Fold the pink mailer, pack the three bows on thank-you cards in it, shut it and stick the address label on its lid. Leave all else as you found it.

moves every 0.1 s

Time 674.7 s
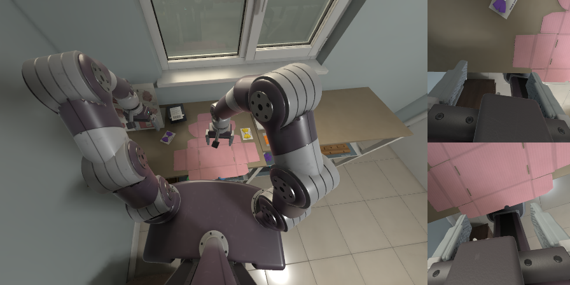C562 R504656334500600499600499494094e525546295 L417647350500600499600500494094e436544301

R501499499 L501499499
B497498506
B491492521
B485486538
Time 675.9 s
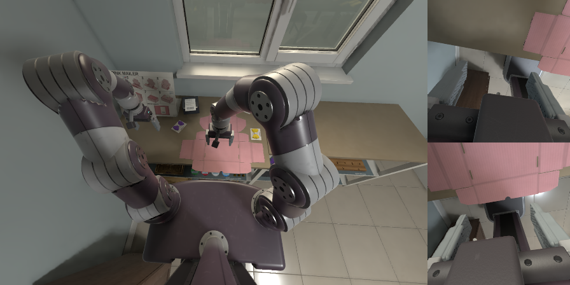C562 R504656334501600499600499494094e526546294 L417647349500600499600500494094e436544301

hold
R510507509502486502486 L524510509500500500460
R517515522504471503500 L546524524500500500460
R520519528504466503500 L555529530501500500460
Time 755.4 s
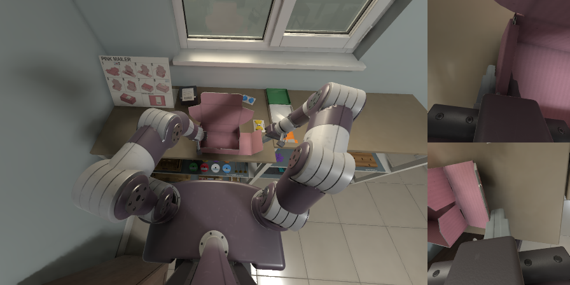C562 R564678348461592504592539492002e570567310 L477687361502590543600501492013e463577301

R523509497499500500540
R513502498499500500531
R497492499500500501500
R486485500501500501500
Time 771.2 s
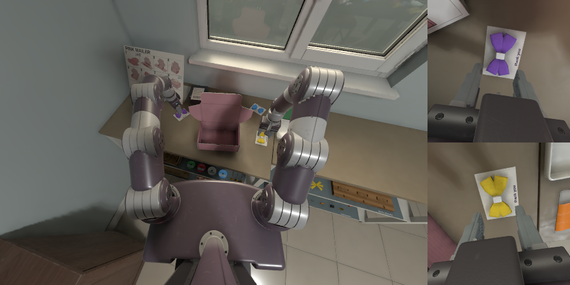C562 R570680360500600499596500471050e560565322 L439680408506599514567507426050e442589340

R501524505501502500500 L507523507
R500520500 L504520503501499499500
R500516499 L502516501
R500509499 L500509500
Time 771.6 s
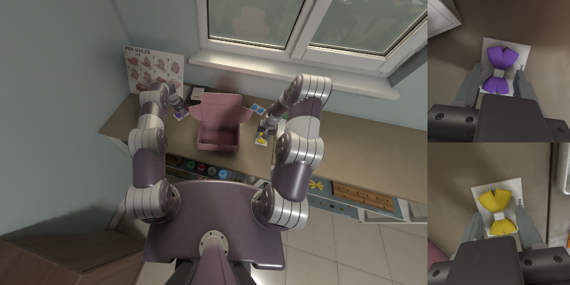C562 R570690361500600500595500470050e561572326 L441689410506599515568507427050e443598342

L500503500
hold
hold
R500499499500500500460 L500500499500500500460
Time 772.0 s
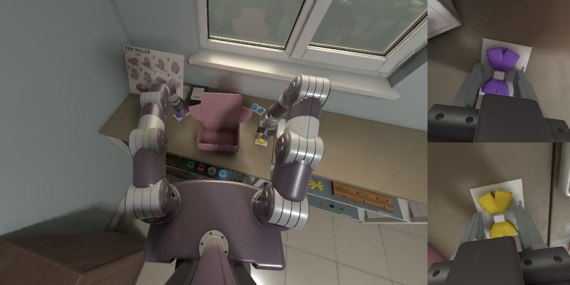C562 R570691361500600500595500470050e561572327 L441690410506599515568507427050e443598342

R500499500500500500460 L500500499500500500460
R500499500500500500461 L500500499500500501460
L500500498500500500490
L500500498500500500490
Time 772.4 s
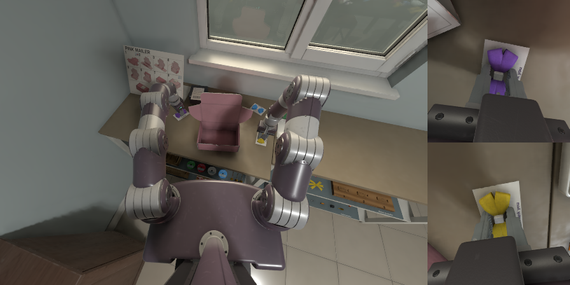C562 R570691361500600500595500470024e561573327 L441690410506599514568507427026e443599342

L500499499500500500490
R500496499 L500496499500500500490
R499479498 L500481497501500499490
R498460495 L501464493501500499490
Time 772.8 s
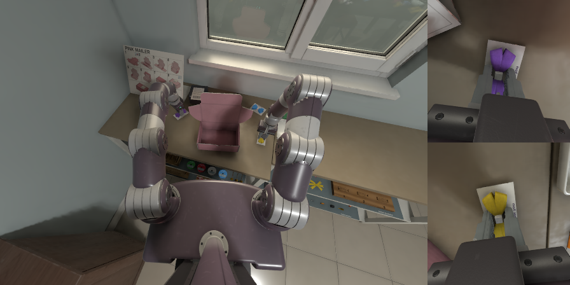C562 R570687360500600500595500470019e561570324 L441688409506599515568507427021e443595341

R498448488500499500500 L500454484500498500490
R495448482501497501500 L499455473499495499490
R479459477501495502500 L496466457498491498500
R461473475501494503500 L494478443497487497500
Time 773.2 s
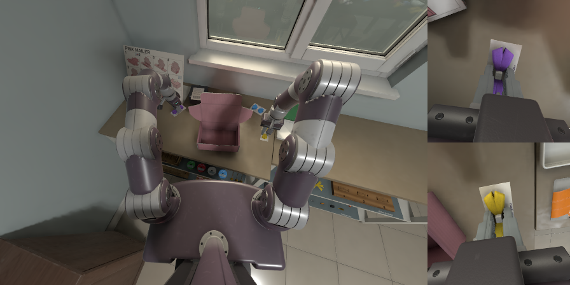C562 R567669356499600502596501472016e557553312 L441672402506599516572507431019e443574333

R445486481502493503500 L495484436497485496500
R436494490502493504500 L500486436497484496500
R436500500501494504500 L518490443497484496500
R439503508502494504500 L538493450496483496500
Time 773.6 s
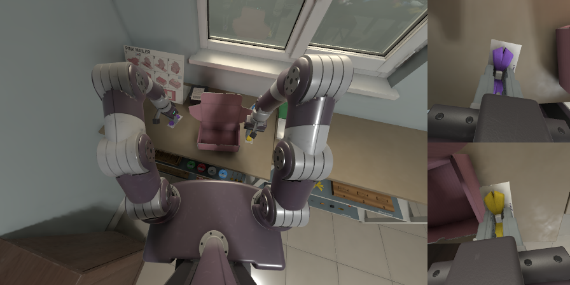C562 R541664350495600504598505483016e544549309 L443665373508599515587500451018e444557318

R443505514502494504500 L552496459496484496500
R449505516502494504500 L558497467497485496500
R468503511 L559499478498485496500
R488501504501499502500 L559502488498486495500
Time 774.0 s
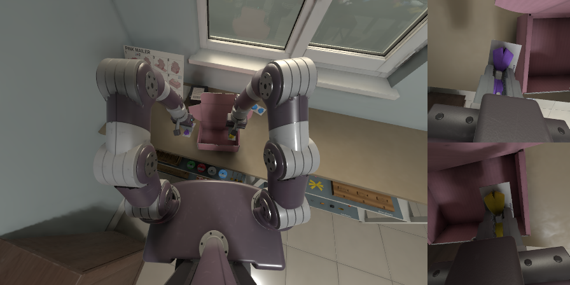C562 R521666356491599505599509490016e534553312 L465664359509599514596495474018e456551310

L558505500498487495500
L553505509498488496500
L533503507499493497500
R499499499 L512501502
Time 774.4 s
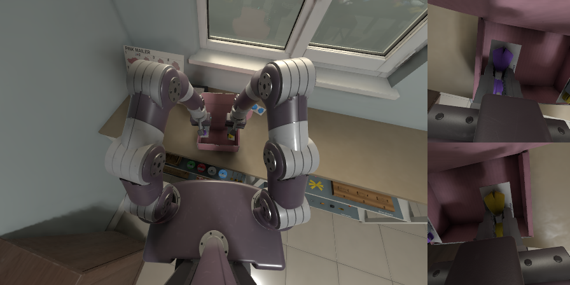C562 R520666356490599506599510491016e533553312 L485666360511599513599491489018e465554312

hold
L500499499
R500502500 L501502500
R501518500 L501518500
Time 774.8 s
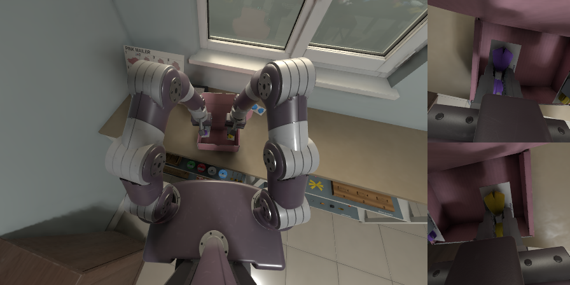C562 R520666356490599506599510491016e534553313 L486666361512598513599489489018e466555313

R501534500 L500534500
R500540500 L500540500
R500537499 L500537499
R500529498 L500529498
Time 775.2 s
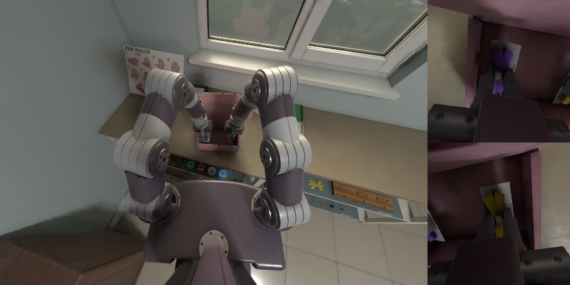C562 R520682356490599505599510491016e532563321 L486682361512599512599490489018e468565320

R500519499 L500519499
R500510499 L499510499
hold
L500499499
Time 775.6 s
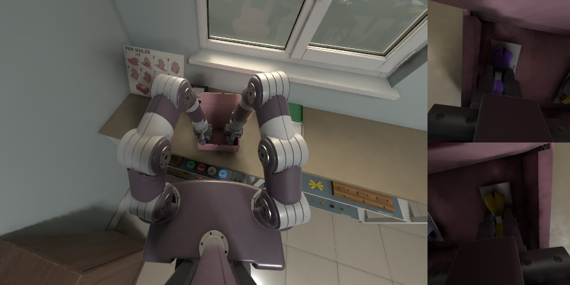C562 R520688356490599506599510491016e531567324 L485688361512598513599490489018e469569323

L500499499500499500500
hold
R500499499 L500499499
R500499499500500500520 L500499499500500500518
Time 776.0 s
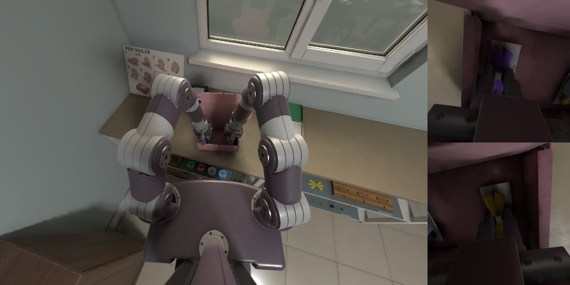C562 R520688356490599506599510491016e532567324 L485688361512598513599490490018e469569323

hold
hold
hold
R500496499 L500495499
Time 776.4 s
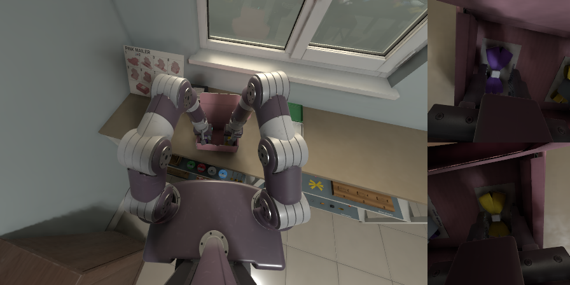C562 R520688356490599506599510491036e531567324 L485688361512598513599490490036e469569323

R500477498 L500477499
R501457497 L499458498500501500500
R506448494501499500500 L497452495501505500500
R515451491502496500500 L496457495501510500500
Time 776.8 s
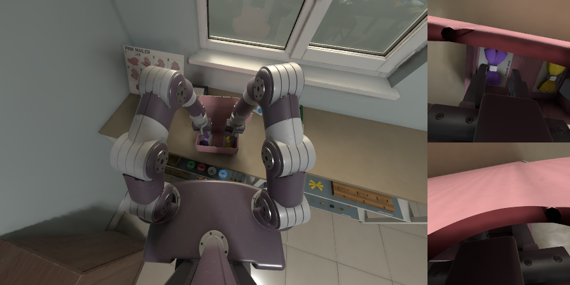C562 R521673355490599507599510491036e534556315 L485674360512598514599490487036e467559316

R535469487504491499500 L494471496501517501500
R554489486506487498500 L492485497501525501500
R564499495508485498500 L491493497502530501500
R566501507508484497500 L491497496503532501500
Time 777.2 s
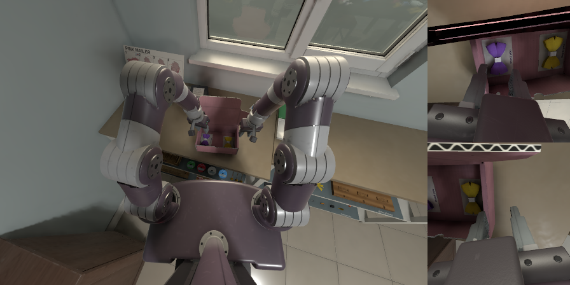C562 R541665352489598514599510510036e546548307 L482665359516598511588491454036e462554312

R565501516508484497500 L489498496503533501500
R563502522508484497500e537511508 L488499496503534501500
R555504533509484497500e534517514 L489499497503534500500
R545506544509484497500e528524519 L489499496503534501500
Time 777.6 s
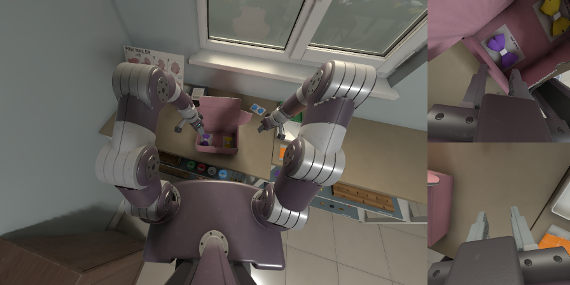C562 R564666360487597522595506531036e562554311 L478665358519598507560494420036e458554312

R530508554509484497500e520530524 L489500496503534501500
R518509561509484497500e513535528 L489500496503533501500
R511510564510484497500 L490501497503531501500
R509511565510484498500 L492504499502527501500
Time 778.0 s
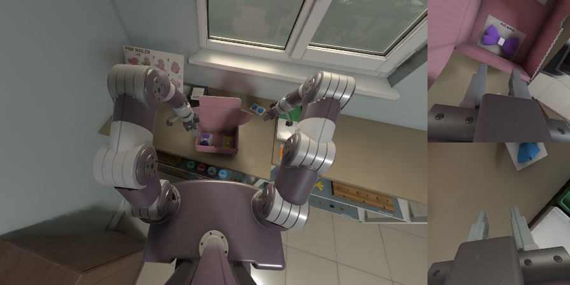C562 R577671387483594531583497556036e569568322 L473665356521598501508499400036e455555312

R508510565510485498500 L497512503501518500500
R508509561509486498500 L502517506501509500500
R505506538507491499500 L502512505
R501502512
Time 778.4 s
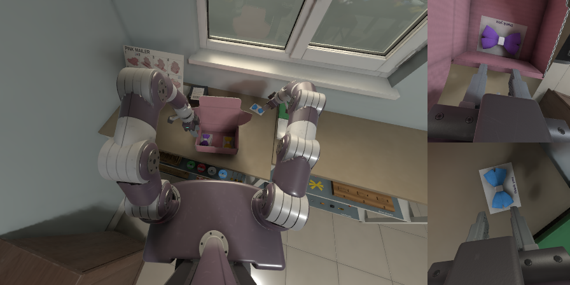C562 R580675409478591536570489570036e571590330 L472671358521598498490500400036e455560316

hold
hold
hold
hold
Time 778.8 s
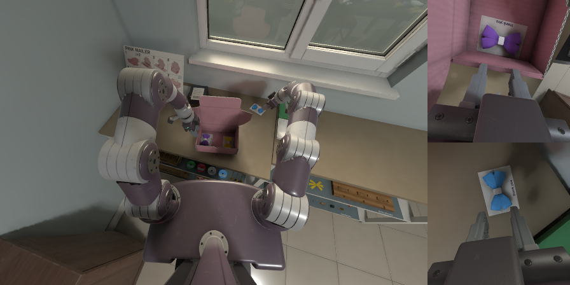C562 R580675411478590538570488570036e572590331 L473671358521598498491500400036e456560317

R500499501 L500500500
L499499500
L499499500
R499499499
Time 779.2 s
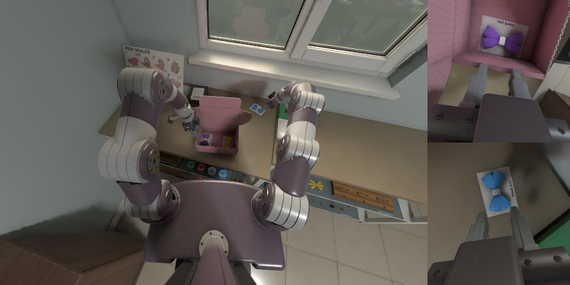C562 R580675411478590538570488570036e571590331 L472671359521598498491500400036e456560317

hold
hold
R491510508500499499504
R483520516500498499500
R483523517501498499500
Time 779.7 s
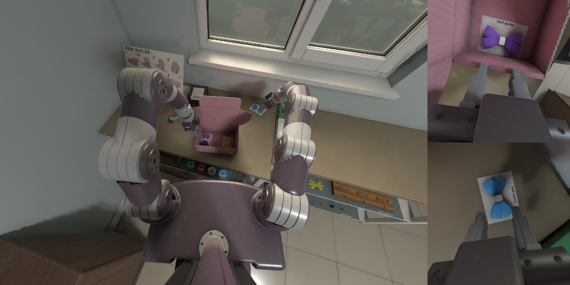C562 R576679415478590537569487571040e569597334 L472671359521598498491500400036e456560317

R488521514501498499500
R491519510
R494515507501500500500
R497508503
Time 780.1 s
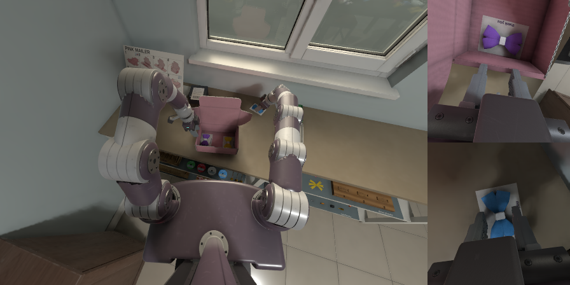C562 R573688420478590537568487572040e567611336 L472671358521598498491500400036e456560316

R498503500
hold
hold
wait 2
R500498498
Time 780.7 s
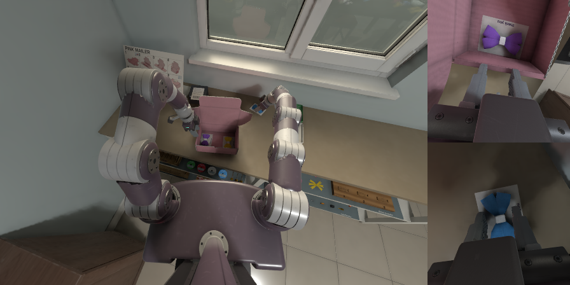C562 R572689420478590538568486572040e567612336 L472671359521598498491500400036e456560316

hold
R499498498
R499498498
hold
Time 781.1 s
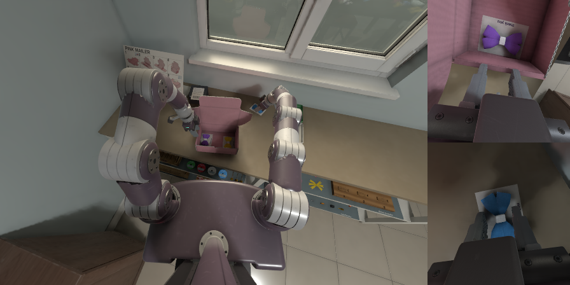C562 R572689420478590538568486572040e567611336 L472671359521598498491500400036e456560316

hold
R499498498500500500460
hold
hold
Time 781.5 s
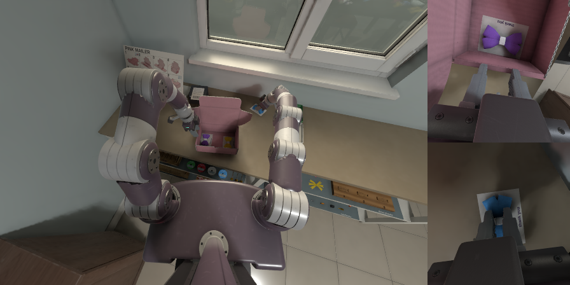C562 R572688420478590538568486572015e567611336 L473671359521598498491500400036e456560317

hold
hold
hold
R500492496
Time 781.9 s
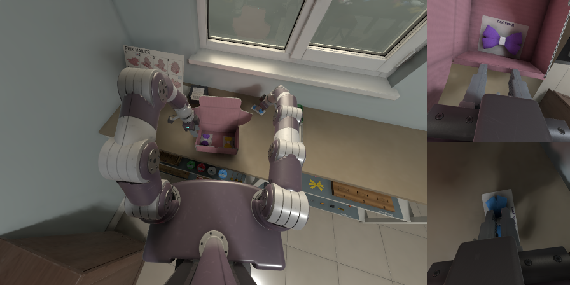C562 R572688420478590538568486572010e567611336 L473671359521598498491500400036e456560317

R501475493
R500461485500501500500
R498458473499503500500
R497464459497507500500
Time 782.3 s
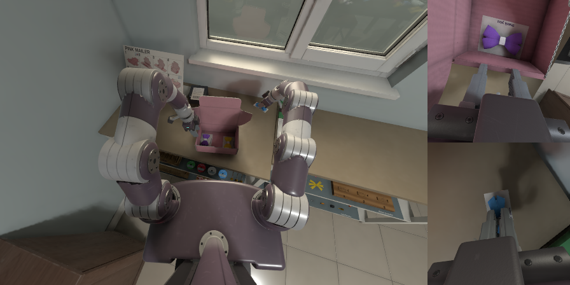C562 R572673412480590539571486569008e567590333 L472671358521598498491500400036e456560316

R495476445495510501500
R493486436495512501500
R492490434494513501500
R492491433494514501500
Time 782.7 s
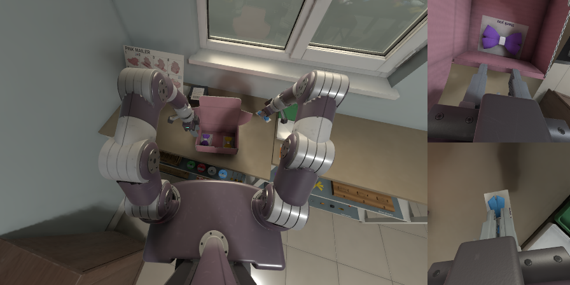C562 R569667385486592537583491555008e564565320 L473671359521598498491500400036e456560317

R492492434494514501500
R485492437494514501500e488468473 Le500501500
R475493440494514501500e482472475
R462495447494514501500e475478478
